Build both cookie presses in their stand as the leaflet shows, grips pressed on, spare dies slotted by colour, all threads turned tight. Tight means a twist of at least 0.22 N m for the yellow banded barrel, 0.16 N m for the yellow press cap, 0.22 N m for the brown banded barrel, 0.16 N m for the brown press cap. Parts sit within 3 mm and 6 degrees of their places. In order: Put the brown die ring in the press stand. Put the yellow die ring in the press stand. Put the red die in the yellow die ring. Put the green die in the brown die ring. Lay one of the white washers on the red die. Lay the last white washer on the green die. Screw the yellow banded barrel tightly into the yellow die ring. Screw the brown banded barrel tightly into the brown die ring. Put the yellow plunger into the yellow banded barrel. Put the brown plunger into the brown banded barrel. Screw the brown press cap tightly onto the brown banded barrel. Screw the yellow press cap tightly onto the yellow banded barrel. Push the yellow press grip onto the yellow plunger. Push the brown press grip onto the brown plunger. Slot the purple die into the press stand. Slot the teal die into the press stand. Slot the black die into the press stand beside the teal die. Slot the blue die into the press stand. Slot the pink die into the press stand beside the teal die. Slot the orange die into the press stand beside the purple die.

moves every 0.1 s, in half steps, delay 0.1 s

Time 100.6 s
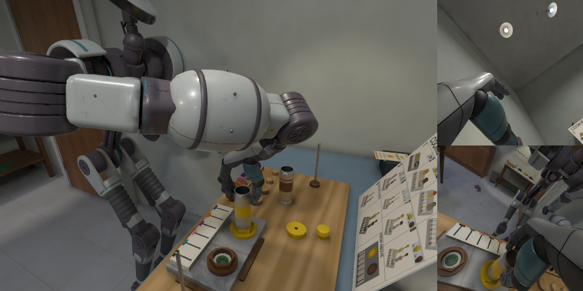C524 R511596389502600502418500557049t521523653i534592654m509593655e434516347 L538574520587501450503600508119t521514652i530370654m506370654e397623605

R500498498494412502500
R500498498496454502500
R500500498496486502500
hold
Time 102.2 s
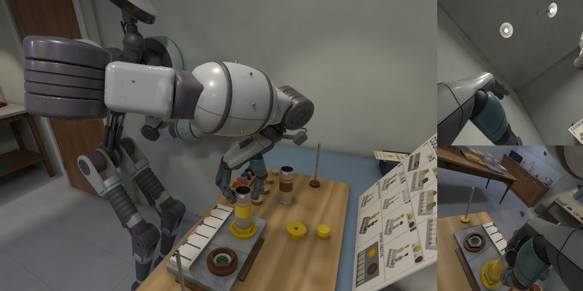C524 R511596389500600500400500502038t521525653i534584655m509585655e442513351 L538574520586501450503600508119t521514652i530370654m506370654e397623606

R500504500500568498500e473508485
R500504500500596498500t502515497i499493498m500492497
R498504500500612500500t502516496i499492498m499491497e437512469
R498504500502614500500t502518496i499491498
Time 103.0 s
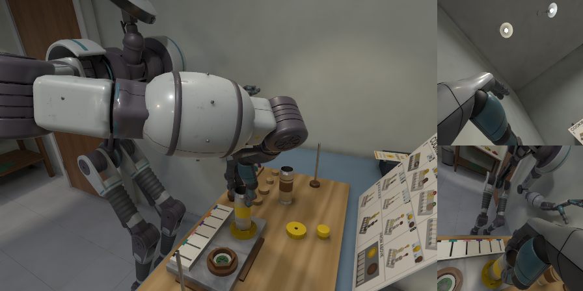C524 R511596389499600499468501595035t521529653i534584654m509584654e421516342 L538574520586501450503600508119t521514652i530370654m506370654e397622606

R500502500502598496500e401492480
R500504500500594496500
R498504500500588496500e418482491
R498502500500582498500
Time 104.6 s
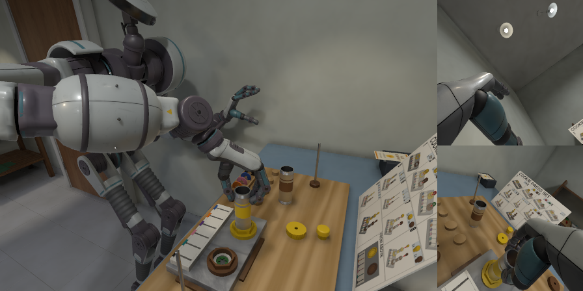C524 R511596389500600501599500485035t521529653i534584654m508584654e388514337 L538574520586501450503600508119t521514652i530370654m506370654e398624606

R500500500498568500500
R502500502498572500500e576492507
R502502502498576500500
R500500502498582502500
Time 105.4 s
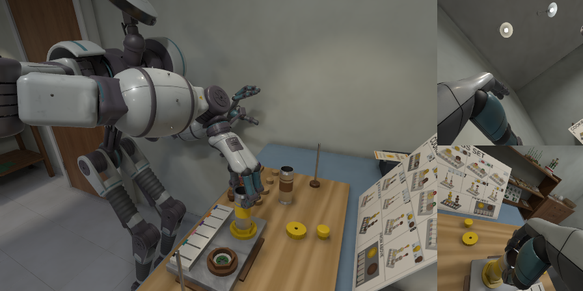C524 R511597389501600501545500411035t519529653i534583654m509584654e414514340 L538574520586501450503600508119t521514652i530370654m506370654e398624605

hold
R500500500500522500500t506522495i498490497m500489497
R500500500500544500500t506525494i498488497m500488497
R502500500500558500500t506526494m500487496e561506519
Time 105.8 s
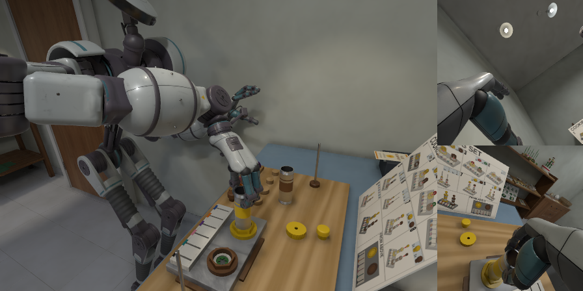C524 R511597389501600500540500408035t519529653i534583654m509584654e416514341 L538574520586501450503600508119t521514652i530370654m506370654e398624606

R502500500500560502500
R500500502500562502500t508526493e565490525
R498500502500560502500e563464529
R498500500498542502500t512526494m498485495e541462520
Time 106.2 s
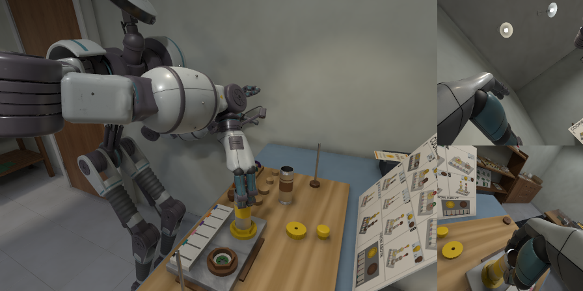C524 R511597389501600501501501400034t515529653i534582654m510585655e428515344 L538574520586501450503600508119t521514652i530370654m506370654e397623606

Rt514526494
R498500500500506500500
Rt517525494
Rt513519496i498491497m500489496
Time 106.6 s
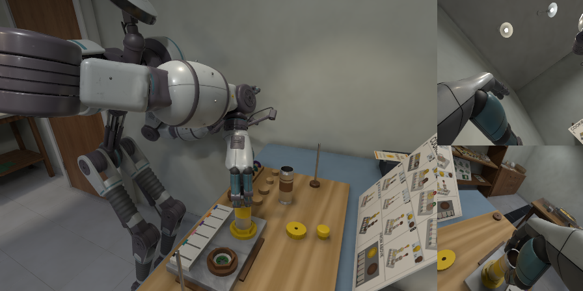C524 R511597389500600500484500401033t513530652i535582654m508585655e433510347 L538574520586501450503600508119t521514652i530370654m506370654e397623606

Rt504507499i499497499m500496499
R500500500500502502500t499500500i500501500m500501500
Rt499499500
Rm500501500
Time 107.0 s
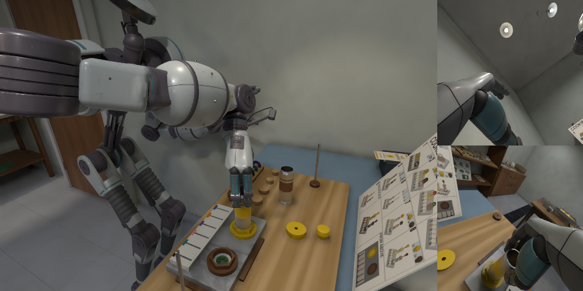C524 R511597389500600500484500401036t513529652i535583654m509586655e433510347 L538574520586501450503600508119t521514652i530370654m506370654e398623606

Rt501500500i499501500m500501500
Rt501498500i500503500m500503500
Rt504494500i499508500m500506500
Rt506494501i499509500
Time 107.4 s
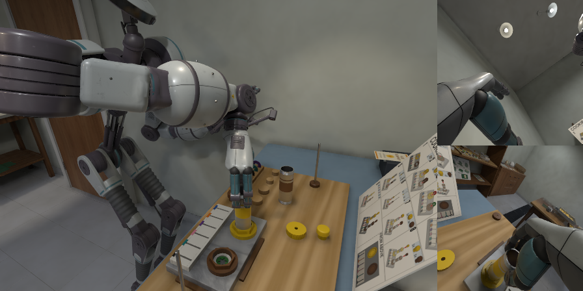C524 R511597389500600500483500401041t513527652i535587654m509589655e433510347 L538574520586501450503600508119t521514652i530370654m506370654e398623606

Rt506497500i499505500m500503499
R500494500500498500500t504500500i499501500
R500478500500492500500t503498500i500502500m500503499
R500466500500482500500
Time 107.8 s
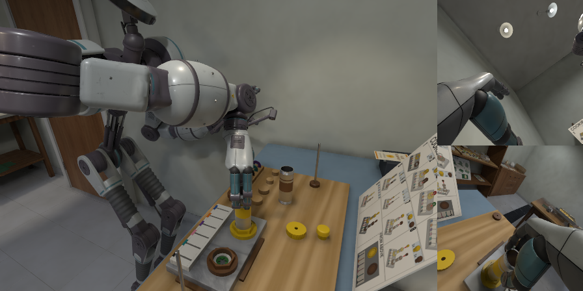C524 R511596389500600500484500401050t520523653i534593655m509593654e433510347 L538574520586501450503600508119t521514652i530370654m506370654e397623606

R502464502500472500500i500502500e470472491
R504470504502464500500e466474491
R508472508500460500500e468478491
R510476510500460500500e472484493
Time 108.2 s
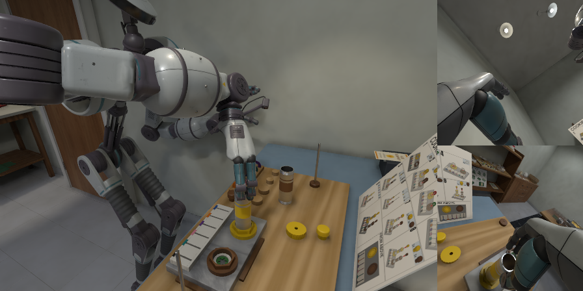C524 R512589389500600500505500400054t521521653i534595655m509595654e428505346 L538574520586501450503600508119t521514652i530370654m506370654e398623606

R515476515500460498500e474486493
R515486517502460500500e478490495
R517484517502460500500e478490495
R519488517500460500500e478492493
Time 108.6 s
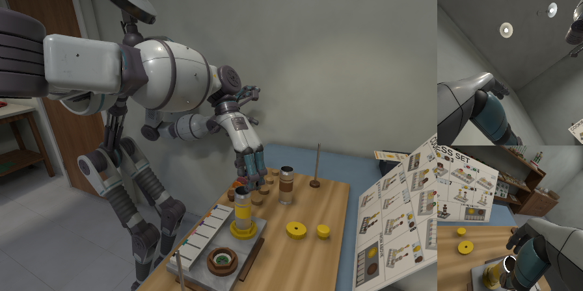C524 R514585393499600500534500406055t521521653i534595655m509596654e423503345 L538574520586501450503600508119t521514652i530370654m506370654e397623606

R519490519500458498500e480498495
R519494521502458498500e480502495
R521494521502460498500e482500495
R521496521502460500500
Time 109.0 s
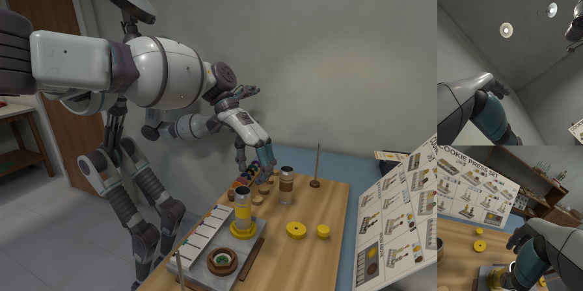C524 R519583397500600500560500420055t521521653i534595655m509596654e420501344 L538574520586501450503600508119t521514652i530370654m506370654e397623606

R521496521500460500500
R521498521502460498500
R519502521502460498500e484502495
R519502519502460500500
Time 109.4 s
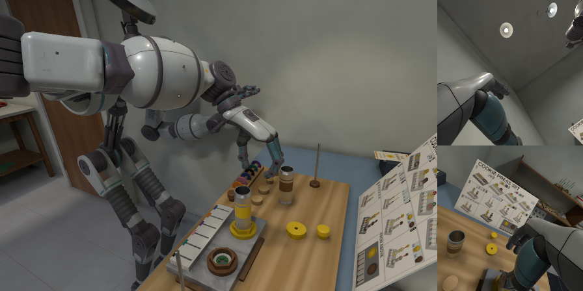C524 R523582401500600500580500440055t521521653i534595655m509596654e417502343 L538574520586501450503600508119t521514652i530370654m506370654e397623606

R521500519500460500500
R521502521502460500500
R521504521502460498500
R521504519502460498500e494502498
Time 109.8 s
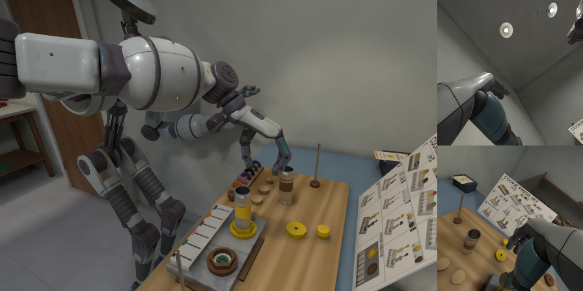C524 R527583405499600499594500465055t521521653i534595655m509596654e416502342 L538574520586501450503600508119t521514652i530370654m506370654e397623606

R519504519502462500500
R519502521502464500500
R519504521502464500500
R519504519502462500500
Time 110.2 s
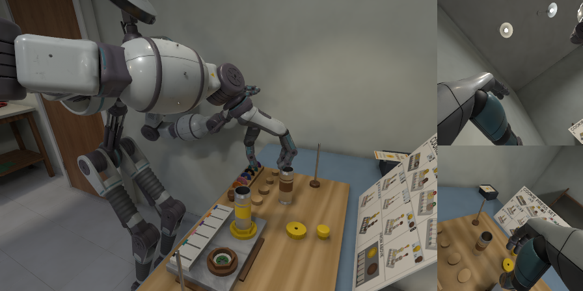C524 R531583409500600500600500492055t521521653i534595655m509596654e416503342 L538574520586501450503600508119t521514652i530370654m506370654e397623606

R519504519502460500500e512496504
R521504519502460500500
R521504521500460500500
R521504521500460500500
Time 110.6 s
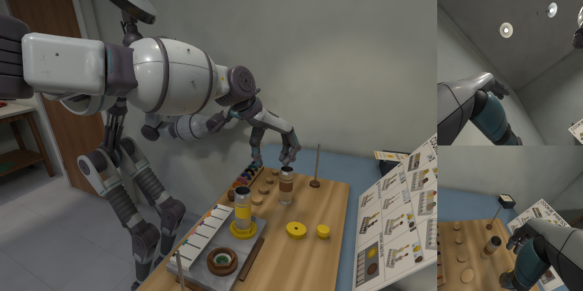C524 R535584413500600500598500520055t521521653i534595655m509596654e419502343 L538574520586501450503600508119t521514652i530370654m506370654e397623606

R521504521502460500500
R521504521502460500500
R519506521502458500500e530518507
R519506521500458500500e530518507
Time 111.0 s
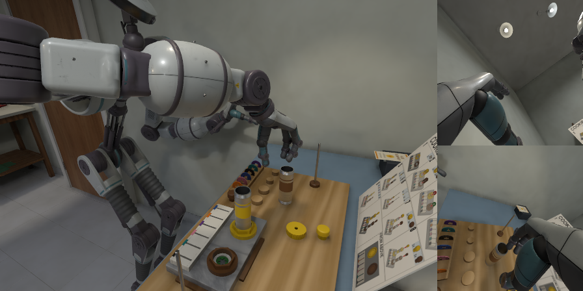C524 R540585418500600500588500547055t521521653i534595655m509596654e424505344 L538574520586501450503600508119t521514652i530370654m506370654e397623606

R521506521500460500500
R521508523500460500500
R521506521502460500500
R519508521502460500500
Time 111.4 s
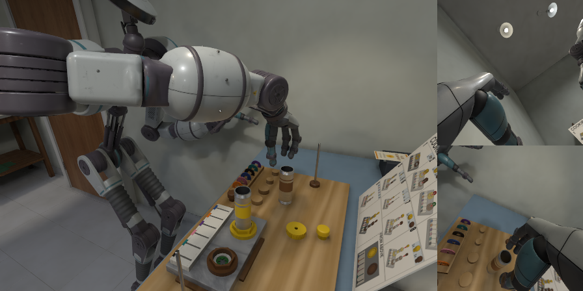C524 R544586422500600500571500570055t521521653i534595655m509596654e431510346 L538574520586501450503600508119t521514652i530370654m506370654e397623606

R519508519500460500500e541532516
R521508519500458500500e547532520
R521510521500458500500e547530522
R517518519500464500500
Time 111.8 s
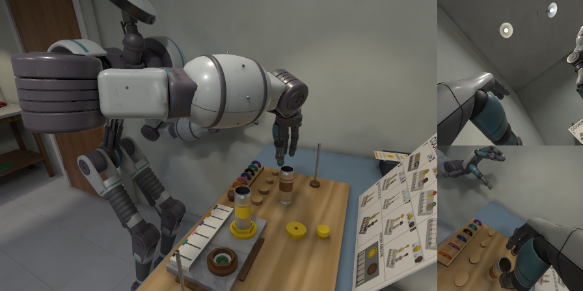C524 R548587426500600500547500588055t521521653i534595655m509596654e440517349 L538574520586501450503600508119t521514652i530370654m506370654e397623605

R512524510500476500500
R504530504500486502500
R500516500
hold
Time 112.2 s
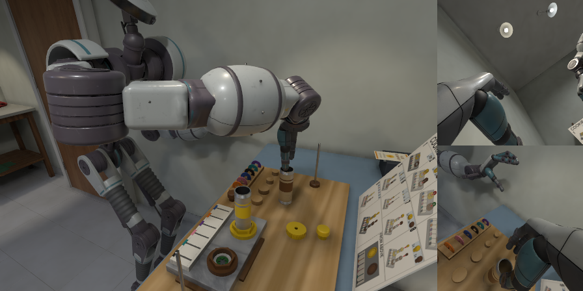C524 R550592428500600500533500595055t521521653i534595655m509596654e447523353 L538574520586501450503600508119t521514652i530370654m506370654e397623606

hold
hold
R504514496
R506528492
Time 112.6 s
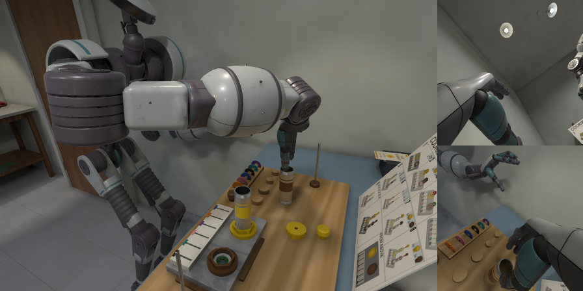C524 R550592428500600500533500594055t521521653i534595655m509596654e447524353 L538574520586501450503600508119t521514652i530370654m506370654e397623606

R504540492e504516502
R502540496
R500538500
R500534502t500502500i500498500m500499500
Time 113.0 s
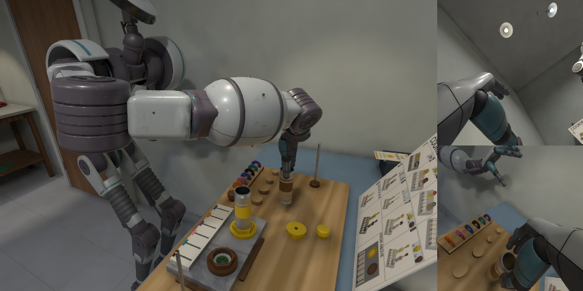C524 R551600427500600500533500594055t521521653i534595655m509596654e447527353 L538574520586501450503600508119t521514652i530370654m506370654e397623606

R500520500t500506500i500495500m500496500
R500512500t500505500
Rt500504500i500495500m500496500
Rt500504500i500495500m500496500
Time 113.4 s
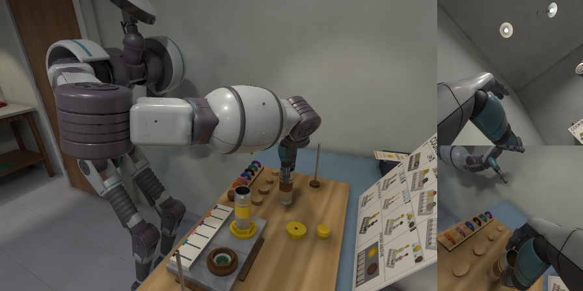C524 R551604427500600500533500594046t521525653i534591655m509592654e448530354 L538574520586501450503600508119t521514652i530370654m506370654e397623606

Ri500495500m500496500
Rt500503500i500495500m500496500
Rt500499500i499500500m500496500
Ri500501500m500496501
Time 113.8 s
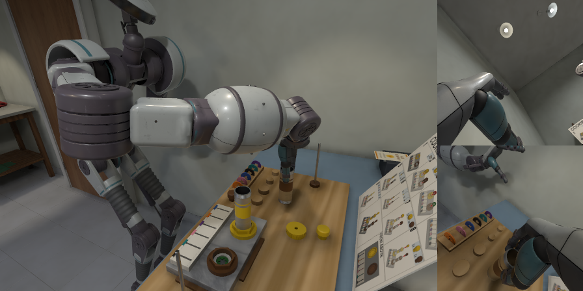C524 R551604427500600500533500594039t521527653i534586655m509587654e448530354 L538574520586501450503600508119t521514652i530370654m506370654e397623606

Rm500496500
Rt500505499i500497499m500500499
Rt501512498i499494499m500498498
Rt500510498m500499499
R500496500t501511498i500495499m500496499
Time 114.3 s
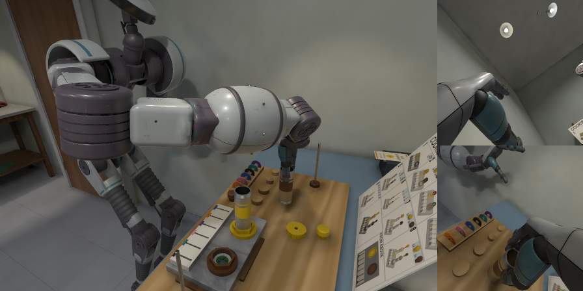C524 R551604427500600500533500594038t522528653i533586654m509586654e448530354 L538574520586501450503600508119t521514652i530370654m506370654e397623606

R500476500500496500500t501512498i500493499m500495499
R500450500500490500500e504476502
R500420498500480500500t501513497i499492498m500494498e512464506
R498400498500470500500t501513498e514460509
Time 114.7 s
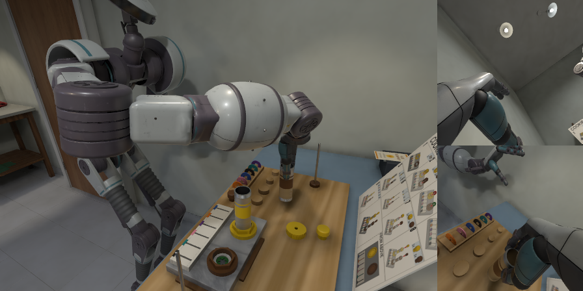C524 R551600427500600500530500595036t522529653i534585655m509586654e448528354 L538574520586501450503600508119t521514652i530370654m506370654e397623606

R492392492500466500500t501515497i499492498m500493498e512460508
R485390483500466500500t501517497i499491498m500492498e508460506
R473398469500466502500t501518496e500462502
R462410454500466502500i498491498e490470496
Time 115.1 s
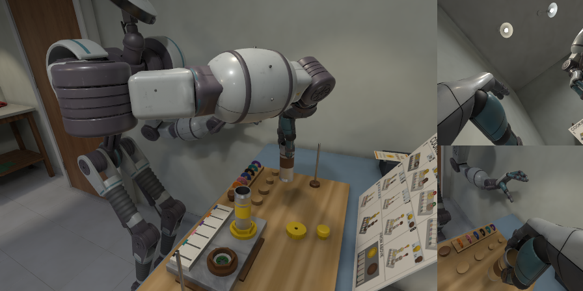C524 R549579425501600500508500600035t521529653i534585654m509585654e450520355 L538574520586501450503600508119t521514652i530370654m506370654e397623606

R450424440500466502500e475476487
R441442428500466502500e467478483
R433462419500466502500e461490478
R429478415500466502500e455494476
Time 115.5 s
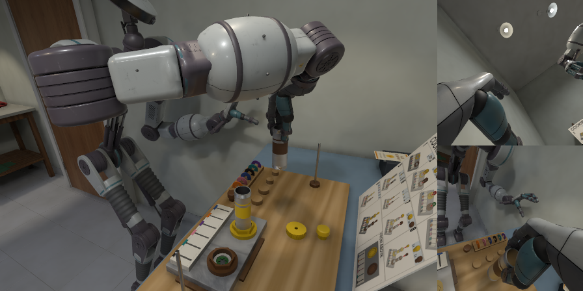C524 R540563414501600500484500599035t521529653i534585654m509585654e444515352 L538574520586501450503600508119t521514652i530370654m506370654e397623606

R427492415500466502500e455502476
R427496413498464502500e455500478
R427498415498464502500e455500480
R427502415498466504500e451502480
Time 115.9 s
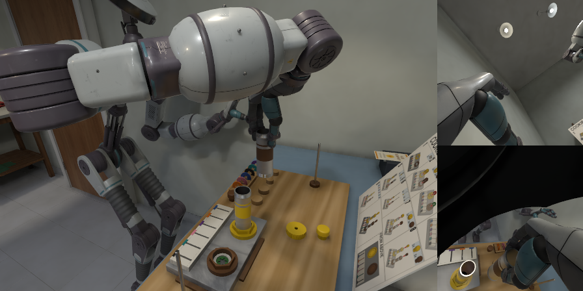C524 R525560397501600501461500592035t521529653i534585654m509585654e434515347 L538574520586501450503600508119t521514652i530370654m506370654e398623606

R427504415500466504500e449506480
R427516415500466504500e451512482 Le500504500
R431522417498466502500e451504484
R435536421498466502500e449486486
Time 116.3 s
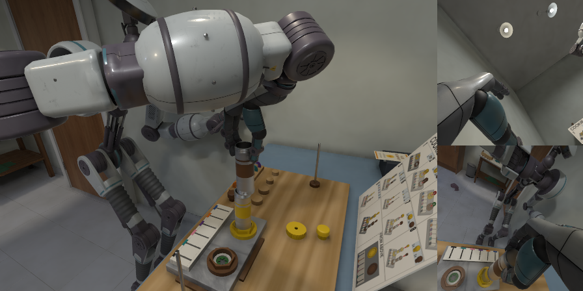C524 R510562380501600501440500580035t521529653i534585654m509585654e423516343 L538574520586501450503600508119t521514652i530370654m506370654e398624606

R441562432498466502500e458476490 Le500502500
R450578442498466502500e472476495
R466586461498464502500e490482500
R477602475498468502500e506512500
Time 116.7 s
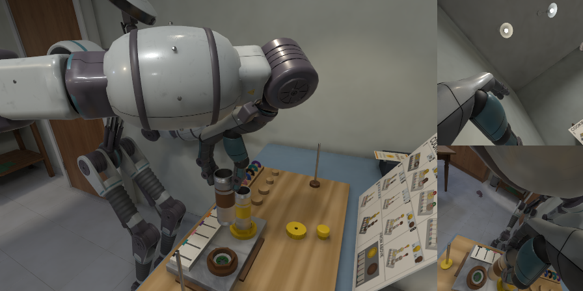C524 R499572366501600501423501563035t521529653i534585654m509585654e415513340 L538573520586501450504600508119t521514652i530370654m506370654e398623606

R490586488498478500500
R498560496500488500500
R498534500
R500510502498498500500
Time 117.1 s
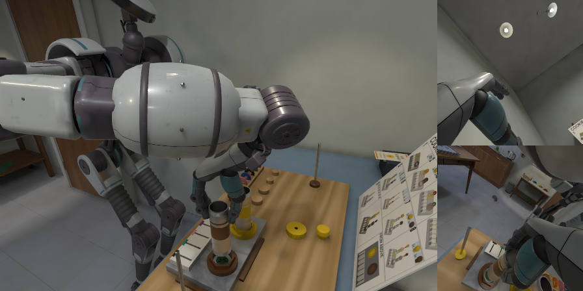C524 R496590362500600501413500550035t521529653i534585654m509585654e416516340 L538574520586501450503600508119t521514652i530370654m506370654e397622606

hold
hold
R500506498
R502512496
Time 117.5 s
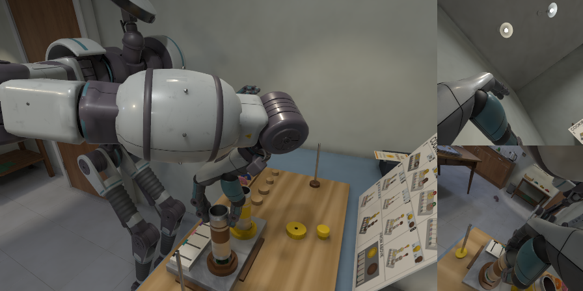C524 R496591363500600500413500549035t521529653i534585654m509585654e416517340 L538574520586501450503600508119t521514652i530370654m506370654e397622606

R500510496
hold
hold
hold
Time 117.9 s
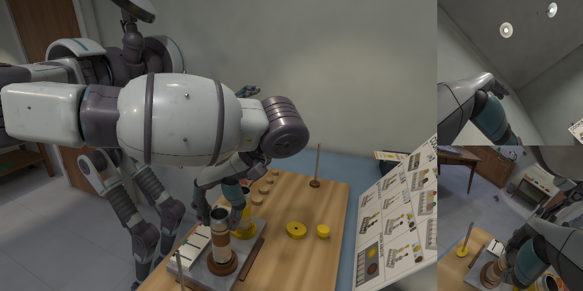C524 R496593362500600500413500549035t521529653i534585654m509585654e416518340 L538574520586501450503600508119t521514652i530370654m506370654e397622606

R500506500
R502512500
R502516502
R502514502
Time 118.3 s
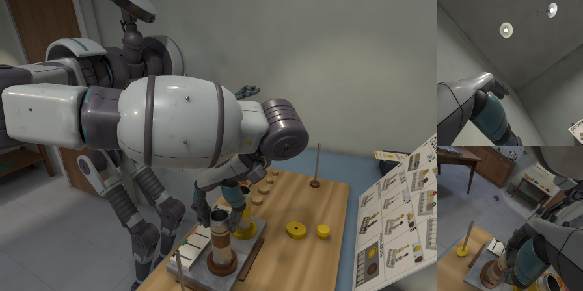C524 R496594362500600500413500549035t521529653i534585654m509585654e416518340 L538574520586501450503600508119t521514652i530370654m506370654e397622606

hold
hold
hold
hold
R500504500500544500500e478502493
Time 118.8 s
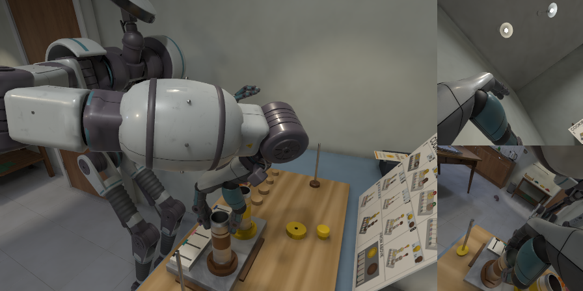C524 R496595362500600500413500549035t521529653i534585654m509585654e417519340 L538574520586501450503600508119t521514652i530370654m506370654e397622606

R500504500500586500500e452504488
R498504496502608500500
R500504496502608498500e413506484
R498506498502606498500
